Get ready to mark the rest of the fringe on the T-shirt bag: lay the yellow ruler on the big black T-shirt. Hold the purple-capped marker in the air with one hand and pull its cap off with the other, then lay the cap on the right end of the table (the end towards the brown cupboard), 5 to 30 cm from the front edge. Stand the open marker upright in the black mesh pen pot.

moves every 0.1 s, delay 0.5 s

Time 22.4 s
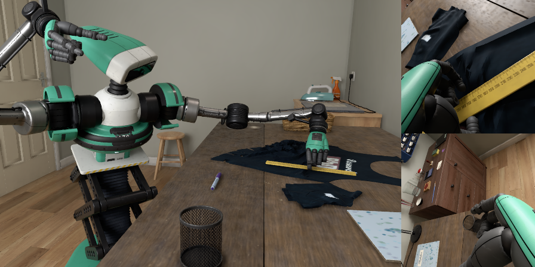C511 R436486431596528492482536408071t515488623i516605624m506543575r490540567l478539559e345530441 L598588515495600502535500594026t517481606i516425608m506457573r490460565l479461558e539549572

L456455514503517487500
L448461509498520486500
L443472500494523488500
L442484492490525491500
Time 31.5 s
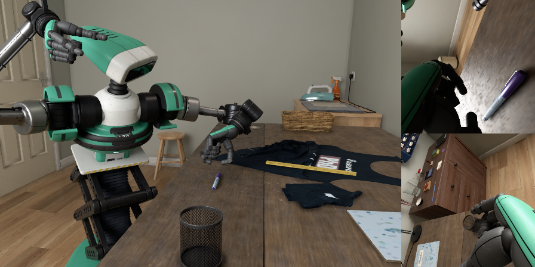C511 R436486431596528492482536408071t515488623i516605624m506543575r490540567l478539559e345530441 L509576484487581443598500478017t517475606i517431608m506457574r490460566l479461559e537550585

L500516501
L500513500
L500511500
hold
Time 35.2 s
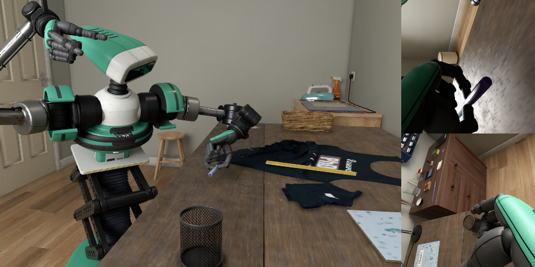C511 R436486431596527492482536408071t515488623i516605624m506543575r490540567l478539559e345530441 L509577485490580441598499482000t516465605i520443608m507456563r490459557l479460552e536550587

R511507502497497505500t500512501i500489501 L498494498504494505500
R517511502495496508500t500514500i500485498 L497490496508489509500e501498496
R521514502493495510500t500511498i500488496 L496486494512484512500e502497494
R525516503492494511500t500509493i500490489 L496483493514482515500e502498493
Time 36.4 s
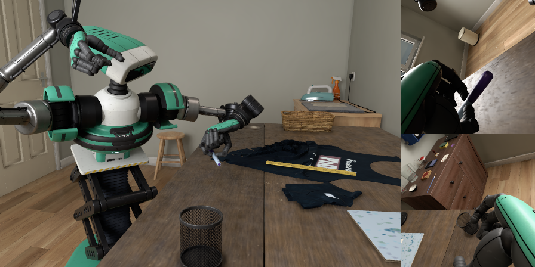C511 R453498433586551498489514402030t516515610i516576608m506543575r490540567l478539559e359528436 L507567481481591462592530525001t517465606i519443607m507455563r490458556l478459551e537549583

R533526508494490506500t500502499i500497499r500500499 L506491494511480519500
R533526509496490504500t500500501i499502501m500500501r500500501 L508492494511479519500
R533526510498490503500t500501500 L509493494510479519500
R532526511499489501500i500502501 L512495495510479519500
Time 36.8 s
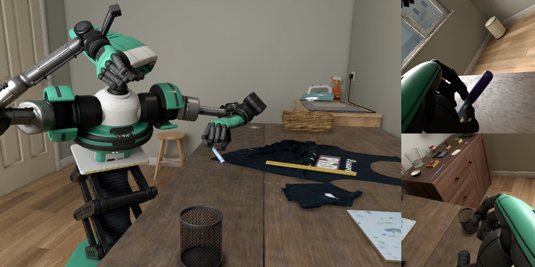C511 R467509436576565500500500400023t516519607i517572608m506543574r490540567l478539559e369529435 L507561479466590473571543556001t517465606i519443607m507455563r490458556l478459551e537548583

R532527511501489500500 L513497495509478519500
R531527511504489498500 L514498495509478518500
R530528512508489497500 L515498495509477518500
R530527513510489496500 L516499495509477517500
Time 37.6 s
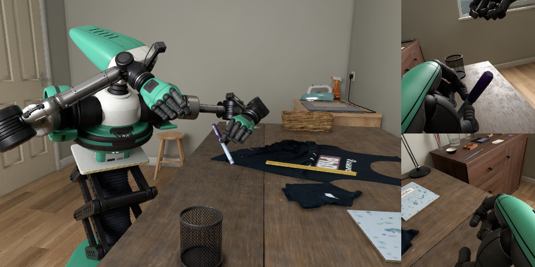C511 R495532445568571519530496405019t517523606i517571608m506543574r490540566l478539559e383539435 L514556473437571470500539592001t517465606i519443607m507455563r490457556l478458551e535544593

R532509517505497498500 L520502495511476515500t502489494i502511493
R529504517502499498500 L519502495511477514500t502487493i502513492
R525501515501499499500 L517501496510479513500t502485491i503514491
R520500512 L512501497508484510500t502483490i503515490
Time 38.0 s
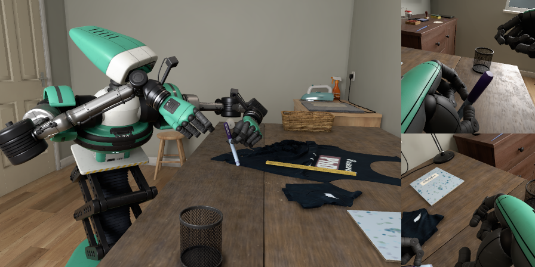C511 R506541451567564536543506410019t517523606i517571608m506543574r490540566l478539559e388545436 L520556471433562459467524591001t517465606i519443607m507455563r490457556l478458551e534541596

R516500509 L509501498505488506500i502516489
R510500506 L505500499503493503500t502486492i502513491
Lt501490495i502509495m500499499r500500499
Lt500493496i501507496
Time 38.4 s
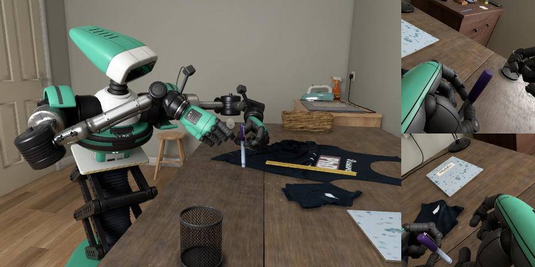C511 R520545459567558546549512414019t517523606i517571608m506543574r490540566l478539559e401548440 L529557468437555446433497574000t518465606i520444607m507455563r490457556l478458551e534540597

hold
hold
L500500500
R502499501500501500500
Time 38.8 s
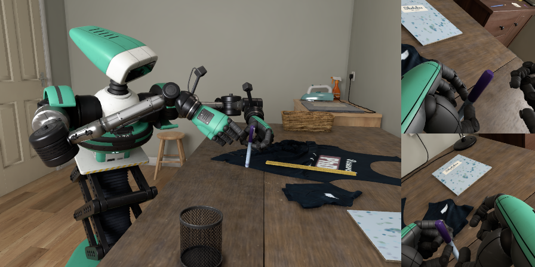C511 R526546462566558547549513414019t517523606i517571608m506543574r490540566l478539559e405547442 L532557467441554440424486563000t518465606i519444607m507455563r490457556l478458551e534540596

R508499504502505502500
R516498508504508504500
R521498510505508505500
R521498510504507504500
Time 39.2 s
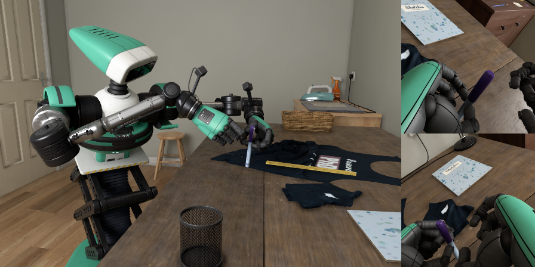C511 R526546462567558547549513414019t517523606i517571608m506543574r490540566l478539559e405547442 L532557467441554440424486563001t518465606i519444607m507455562r490457555l478458551e534540596

R518499508
R514499506
R508499503500501500500
hold
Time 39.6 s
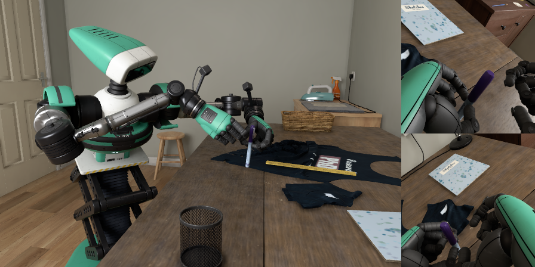C511 R530545464568559544542518411019t517523606i517571608m506543574r490540566l478539559e412544445 L532557467441554440424486563001t518465606i519444607m507455562r490457555l478458551e534541596

hold
R499500500
hold
Rt500504500i500496500
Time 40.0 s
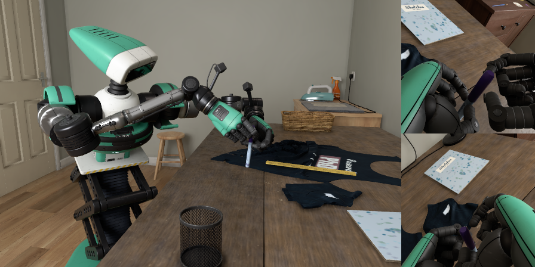C511 R537545467568560543538522410019t517523606i517571608m506543574r490540566l478539559e418542449 L532557467441554440424486563001t518465606i519444607m507455562r490457555l478458551e534541596

R499501499t500503500i500497499m500500499r500500499
R499502498t500499500i500499500m500501500r499500500
R499502499t500501500i500499500m500501500
Rt501506498i502492497m500500498r500500498l501501499
Rt500502500i500498500m500499500r501500500l501500500
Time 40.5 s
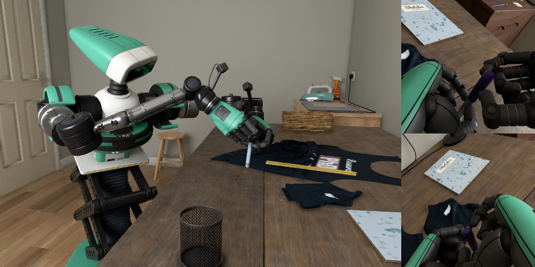C511 R538545467568560542537522410019t517523606i517571608m506543574r490540566l478539559e419542450 L532557467441554440424486563001t518465606i519444607m507455562r490457555l478458551e534540596

Rt500503499i500496499
Rt500499501i499503502r500500501l500500501
hold
Rt500501501i500497501
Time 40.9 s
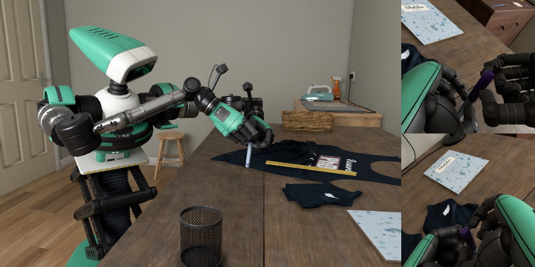C511 R537546467568560542537522410016t517525606i517568608m506544574r490540566l478539559e418542449 L532557467441554440424486563001t518465606i519444607m507455562r490457555l478458551e534541596

Rt501504500
Rt501505500i501495500
Ri501495500
Ri501495500
Rt500498500i500498499
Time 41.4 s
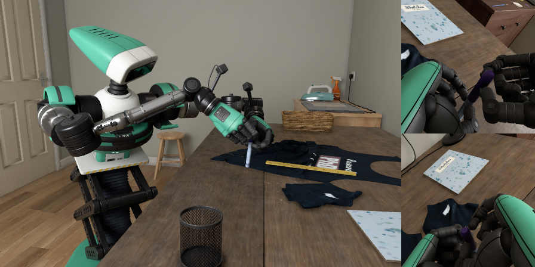C511 R537546467568560542537522410011t517528606i517566608m506543574r490540566l479539559e418542449 L532557467441554440424486563001t518465606i519444607m507455562r490457555l478458551e534540596

Rt500505497i501493496m500501498r500500498l500500499
Rt501512493i502488492m500500497r500500497l501500497
Rt502516492i503485491m500500497
Ri503486491m500500497r500500497l501501497
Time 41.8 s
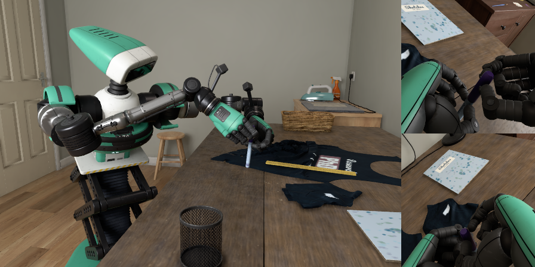C511 R538546467568560542537522410005t518532606i518561608m506543574r490540566l479539560e418542449 L532557467441554440424486563001t518465606i519444607m507455562r490457555l478458551e534540596

Rt501512494i502487493m500500497r500500497l501500497
Rt500507497i501491496m500500497
Rm500500497r500500497l500500498
Rt501508496i502491495m500500497l500500498
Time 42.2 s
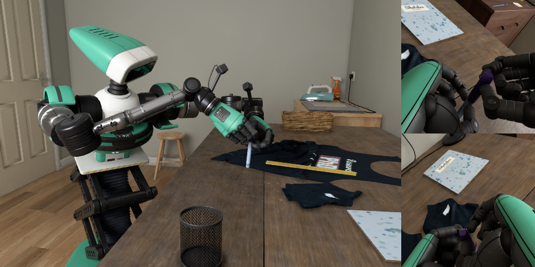C511 R538546467568560542537522410004t518532606i518560608m506543572r490540564l479539558e418542449 L532557467441554440424486563001t517465606i519444607m507455562r490457555l478458551e534540596

Rt501507496m500500497r500501497l500500498
Rm500500497l500501498
Rm500501498
Rm500501498r499501499
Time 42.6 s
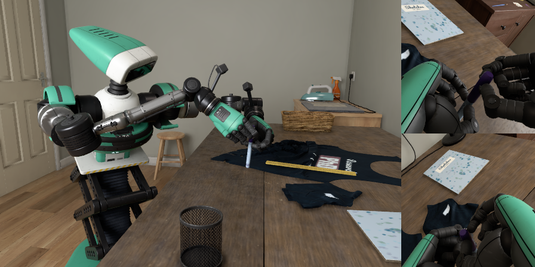C511 R538546467568560542537522410004t518532606i518560609m506543568r490540561l479539555e418542449 L532557467441554440424486563001t517465606i519444607m507455562r490457555l478458551e534540596

hold
Rm500501499r500501499l500501499
hold
hold
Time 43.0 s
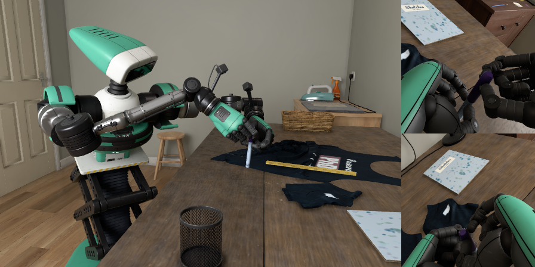C511 R538546467568560542537522410004t518532606i518560608m506544563r490541557l479541552e418542449 L532557467441554440424486563001t517465606i519444607m507455562r490457555l478458551e534540596

Rr499501499
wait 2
R501498500
R501497500
R500495500
R500495499
R500495499t501509495i502489494r500501500 Lt501491497i502509495m500500501
R500495499t501511494i502488493 Lt500489495i502510493
R499495500t502512493i503486492 Lt501487494i503512492
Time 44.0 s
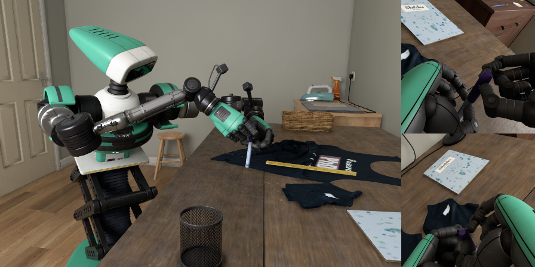C511 R538546467568560542537522410005t518532606i518560609m506545562r490542556l478542551e418542449 L532557467441554440424487563001t518465606i519444607m507455562r490457555l478458551e534540596

R499495500t502514493i503485491 Lt501485492i503513491
R499495499t503515491i502484489 Lt500484491i503514491
R500498499t503517491i498484489
R500498499t502515492i499485491 Lt500489495i502510494m500500499
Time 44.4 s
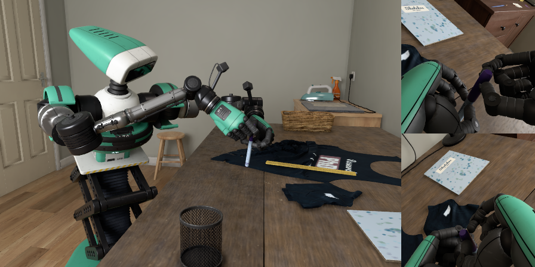C511 R538545466568560542537522410005t517533606i518560609m506545562r490543556l478542551e419541450 L532556467441554440424487563001t518465606i519444607m507455563r490457555l478458551e534540596

R500497500t503511494i501489494r500500499 Lt500493497i501507496
R500495499t502508495i501492496
R500493499
R500490499
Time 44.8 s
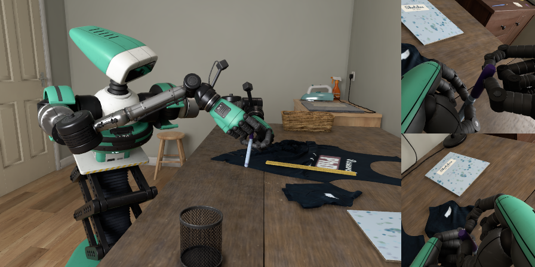C511 R538543466568559542537521410004t517533607i521559609m506545562r490543556l478542551e419541450 L532557467441554440424486563001t518465606i519444607m507455563r490457555l478458551e534541596

R500487498
R501485497
R501486497
R501491499
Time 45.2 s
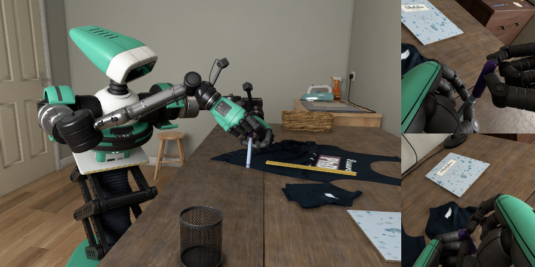C511 R538541466568560542537522410005t518532608i519559608m506545562r490543556l478542551e419539450 L532557467441554440424486563001t517465606i519444607m507455562r490457555l478458551e534540596

R500496500
hold
hold
hold
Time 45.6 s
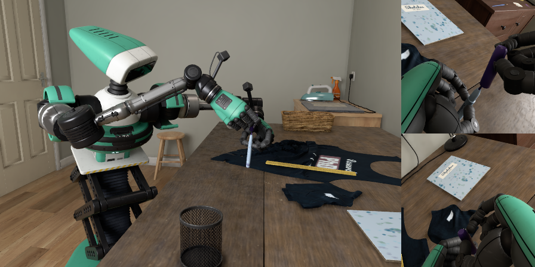C511 R538536465568560542537522410005t519532607i519559608m506545562r490543556l478542551e420537450 L532557467441554440424486563001t517465606i519444607m507455562r490457555l478458551e534540596

R495499497504504499500t501507495i501493496 L498498496e502498495
R489499494508508498500t500506496i500495497 L496496492500501500500t500495498i501505497m500500501
R482498490513512498500t500505496 L495494490t500496498
R477498487517516497500i501496498 L496495490t500497499i501504498
R474498486520518497500 L496493488500501499500
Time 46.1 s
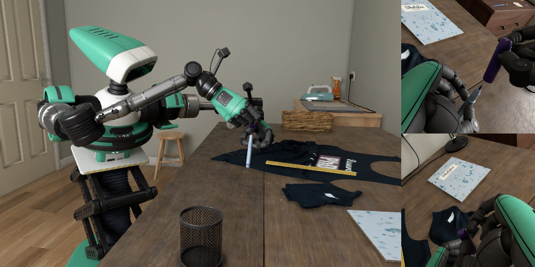C511 R539535464568560542537522410005t519532607i519559608m506545562r490543556l478542551e420536451 L532557467441554440424486563001t517465606i519444607m507455562r490457555l478458551e534541596

R473498486521520496500t500505497i501495498 L495493485i501503498r500500501
R473499485522520497500t500506497i501494497 L493492482500501499500t500497499m500501501l501501501
R473499485522520497500i501493497 L493491481499501499500
R473499485522520496500t500507496e482505492 L493490480499502499500t501498499m500501502r500500501l501501501
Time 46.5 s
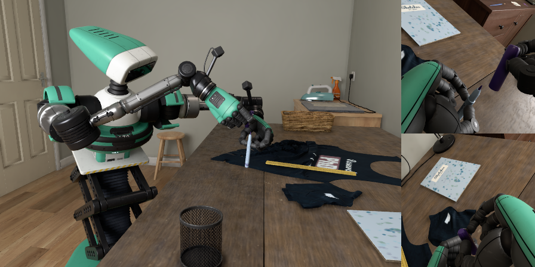C511 R532534460577550540523536410005t519532607i518560608m506545562r490543556l478542551e416539447 L531555463440554441424486564001t517466606i519444607m507455563r490457555l478458551e536541592

R474500485522520496500i501492496e482504492 L492491480l500500501
R475500485522520497500 L492490479500501499500i500502498r500501501
R476502485522520497500 L492491478500501499500
R477502485521520496500 L492490478499501499500i500502499m500500501l501500501
